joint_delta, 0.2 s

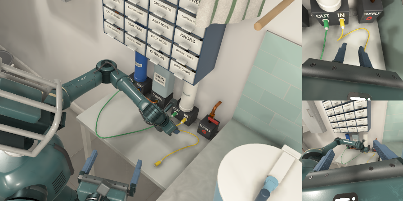R joints 66 35 6 129 -76 81 14, 313 -132 454, 32 94 -7, 95 -32 4, 110. L joints 87 47 -88 105 -129 87 84, 564 255 92, 54 27 -80, 44 -90 -1, 34. Torso joints 253. Base. Camera 316 -580 1149, 11 68 -72, 99 -9 7

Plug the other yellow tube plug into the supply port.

L495534505531509440420500 B500500500
